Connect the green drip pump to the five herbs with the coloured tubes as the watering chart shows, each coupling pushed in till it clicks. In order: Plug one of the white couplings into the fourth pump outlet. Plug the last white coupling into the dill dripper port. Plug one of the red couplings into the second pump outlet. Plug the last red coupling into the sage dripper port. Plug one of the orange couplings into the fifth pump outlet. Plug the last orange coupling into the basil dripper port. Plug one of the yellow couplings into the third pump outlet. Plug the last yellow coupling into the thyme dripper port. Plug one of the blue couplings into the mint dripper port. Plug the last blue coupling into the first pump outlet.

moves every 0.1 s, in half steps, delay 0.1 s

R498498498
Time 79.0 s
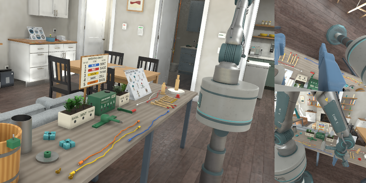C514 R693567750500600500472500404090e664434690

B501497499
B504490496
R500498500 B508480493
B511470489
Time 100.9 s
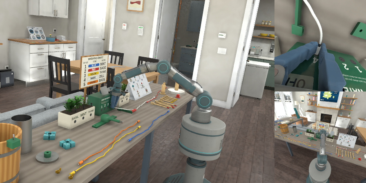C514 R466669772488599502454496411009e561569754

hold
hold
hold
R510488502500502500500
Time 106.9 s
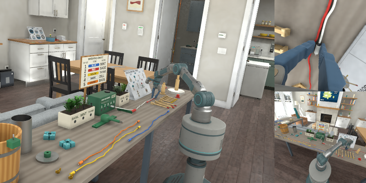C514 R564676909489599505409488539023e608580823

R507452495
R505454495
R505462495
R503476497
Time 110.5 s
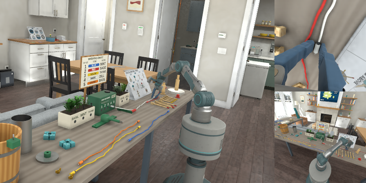C514 R564677910477596513411473537020e611574822

hold
hold
hold
R501502496500500500481
hold
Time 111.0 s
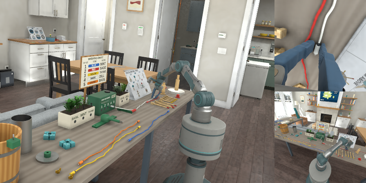C514 R564677910477596512411474537019e611574822

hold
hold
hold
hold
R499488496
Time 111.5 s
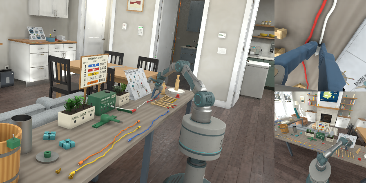C514 R564678909477596513411474537010e611574822

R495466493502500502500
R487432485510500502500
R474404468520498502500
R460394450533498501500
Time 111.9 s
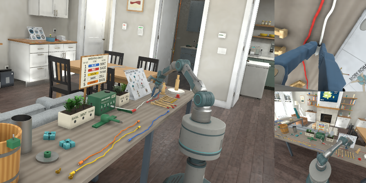C514 R561666906475595519411470535012e612564815

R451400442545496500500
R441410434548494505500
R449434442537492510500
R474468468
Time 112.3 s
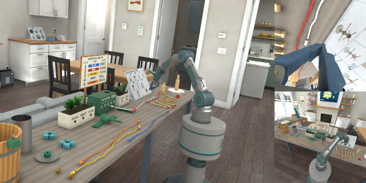C514 R551650895472585544411460522000e611545795

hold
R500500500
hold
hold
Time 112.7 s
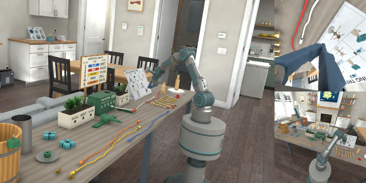C514 R549648893470583546412457519000e611544794

R510510508493502496524
R524526522483506492500
R538544539470510487500
R548552550459512483500
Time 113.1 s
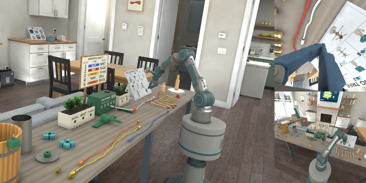C514 R553653898476590537411464527014e610550801

R553560555453512483500
R552560551454510486500
R536556533467506491500
R517546516483502494500
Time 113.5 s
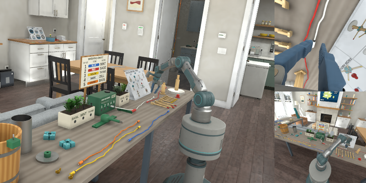C514 R563665907487599510410483541024e609573820

R503524503
R502506500500500500500
hold
R500496498
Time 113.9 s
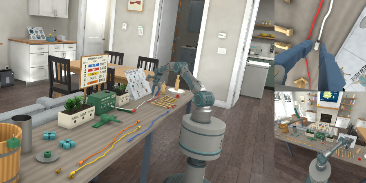C514 R564670909488599506410487542024e608577822

R500498498500500500493
R500508498
R502520498
R500526498
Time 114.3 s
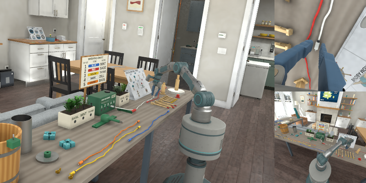C514 R564673909488599505410487542017e608579822

R500524498
R498518498
R498514498
R498510498
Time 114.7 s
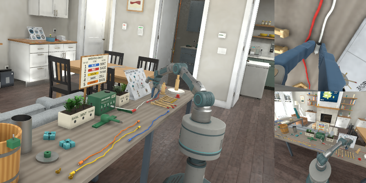C514 R563677909488599506410487542017e607581823

R500506498
hold
hold
R500502498
R500504498
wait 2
R500504498500500500483
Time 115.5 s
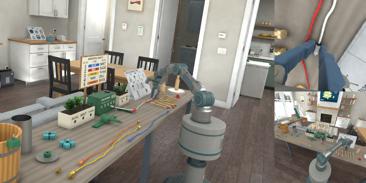C514 R563678909488599506410487542017e607582824

hold
hold
hold
R499492496
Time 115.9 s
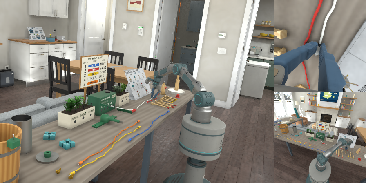C514 R563678909488599506410487542010e607582824

R497468493
R487434483509500504500
R473404465521500509500
R460394450536498512500
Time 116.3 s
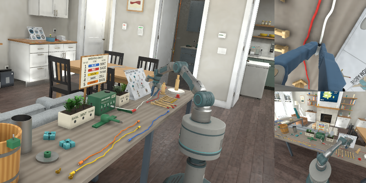C514 R560667906485598512411481541010e608570817

R451398444550494515500
R443410436553492518500
R436418426550488523500
R429430414538488525500
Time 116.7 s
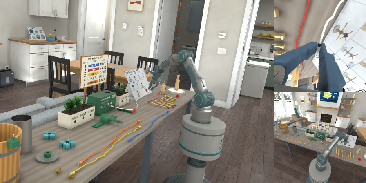C514 R548648893471585545413457525010e610545795

R423442403523490524500
R420462392506492518500
R419482386493496513500
R425502387485490503500
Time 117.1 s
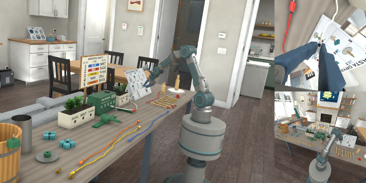C514 R532640872458576550419444517010e610537780

R434522391485478486500
R450532405488462471500
R463536420491448459500
R474534435491440457500
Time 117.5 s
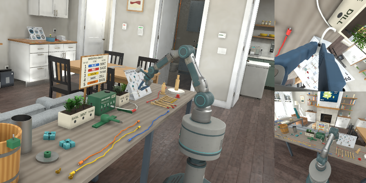C514 R521646853463586534408461500010e604538777

R480536442488436461500
R481534447485432468500
R483534449479430477500
R482534451475428482500
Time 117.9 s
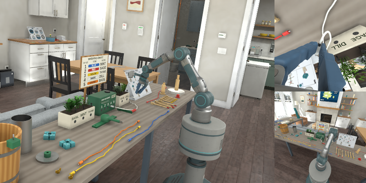C514 R516653842475596510411481458010e596545781

R480536452474428488500
R475540456475430494500
R470546459478432497500
R466544470485442501500
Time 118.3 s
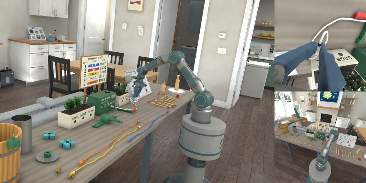C514 R511662833483597483442476422009e587556788

R462536485493460503500
R470522497497478503500
R485508501
R498500502502498502500
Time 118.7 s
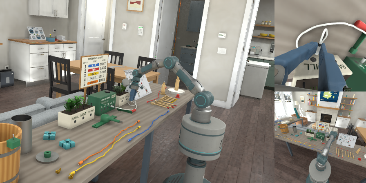C514 R505668831486596476459472413009e581565792

hold
hold
R500498498
hold
R498498500500502500500
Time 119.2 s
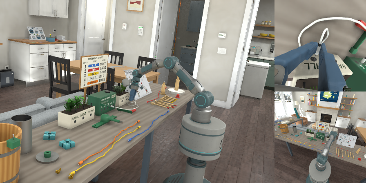C514 R505668831485596477459473413009e581565791

R493500505498506500500
R488502508498506500500
R486500507500504500500
R487498505
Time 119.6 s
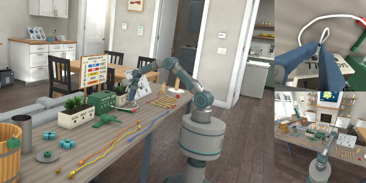C514 R503668833485596477456472415009e580567793

R489498504
R489498504
R488496506
R484496507
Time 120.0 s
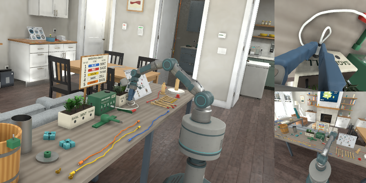C514 R501668834485596477455472415009e578570793

R482496508
R482496508
hold
R494498501
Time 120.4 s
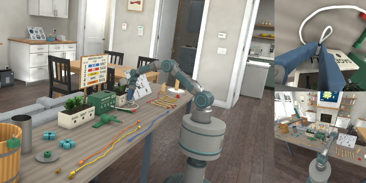C514 R499668835486596476455472415009e577572794

R500498498
R505498497
R505498495
hold
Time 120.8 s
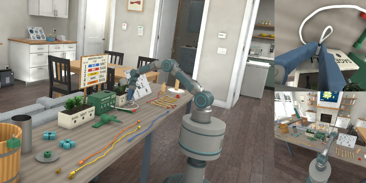C514 R499668835484596477456472415009e578570793

hold
R502496498
hold
hold
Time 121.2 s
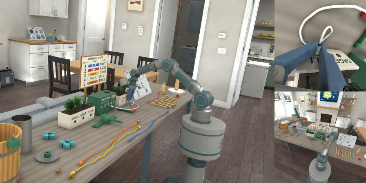C514 R499668835484596477456472415009e578570794

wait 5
R502498498500500500515
hold
hold
hold
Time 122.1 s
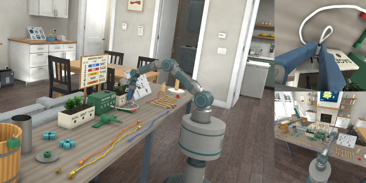C514 R499668835484596477456472415024e578570794

hold
R508486500
R518466500502496500500
R529446507517490506500
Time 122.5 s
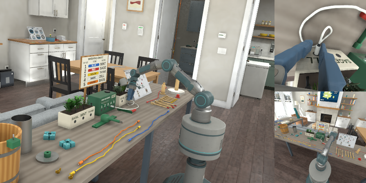C514 R500667835484596477456472415024e579568793

R535438518538484513500
R535442526555482518500
R533454534565482519500
R534462538567476521500
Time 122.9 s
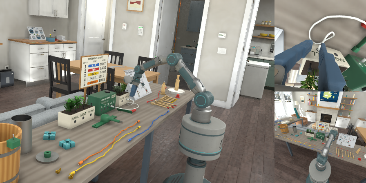C514 R507656839476597503467495406024e591549782

R536466539562468524500
R546472543555460518500
R557478546552454505500
R565488549545450490500
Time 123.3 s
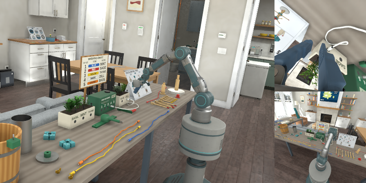C514 R516650848458584535489534406024e602539776

R571498549537450473500
R572510547523450460500
R567520541507452450500
R560528536487456446500
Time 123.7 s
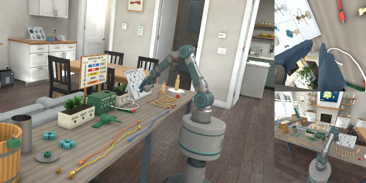C514 R530651858461584538531551420024e606538780

R554530526473462445500
R547532519463466447500
R542532513456468449500
R539536509451468452500
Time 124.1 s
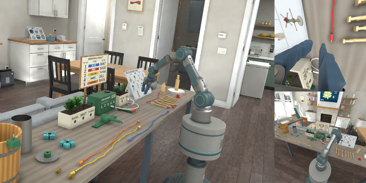C514 R540657863488599512567516427024e600550794

R538542504452470457500
R533544497462476467500
R524544493478482479500
R516530493490488490500
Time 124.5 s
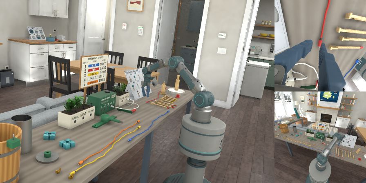C514 R547666864515597482579477444024e592570807

R507514495
hold
hold
R501510494500498500493
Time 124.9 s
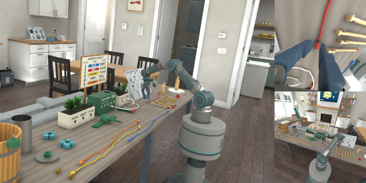C514 R548669864519596480581473447024e591572808

R502524490500496500500
R504528491
R506522493
R506518493
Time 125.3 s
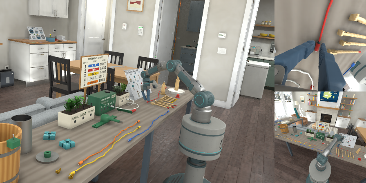C514 R549675863519596480582473449017e590573808

R506516493
R503510495
R501506496
hold
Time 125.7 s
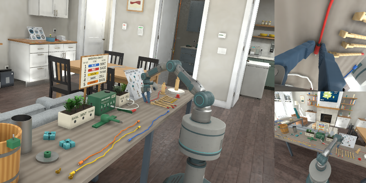C514 R550678862519596480582473449017e590573808

hold
R500500498500500500491
R500500498500500500491
R500500498500500500491
hold
R500500498500500502494
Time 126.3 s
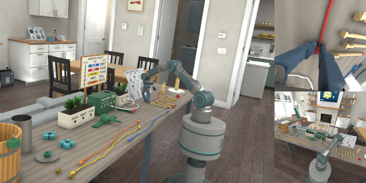C514 R550678862519596480581473449011e590574808

R500500498500500502495
R500500498500500500495
hold
R499488496502500500500
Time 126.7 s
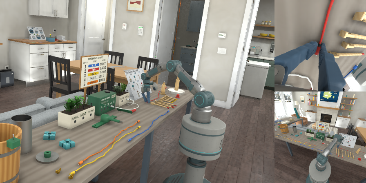C514 R550678862519596480581473449010e590574808

R495466493
R484436482507500506500
R466412470517500514500
R452400459529500525500
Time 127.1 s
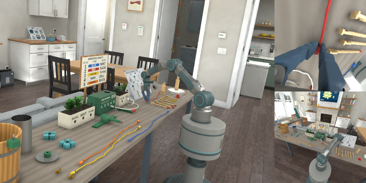C514 R547670860517597483582477448010e592564802

R443400450536500533500
R438408447538500541500
R434416446539498546500
R435420444538498549500
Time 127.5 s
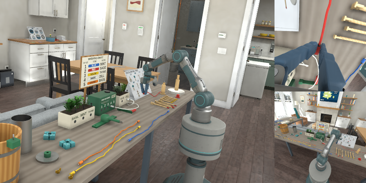C514 R535650851492599510583512446010e602541781

R432422438536496551500
R428426429530496550500
R426430420523498546500
R423436411513498542500
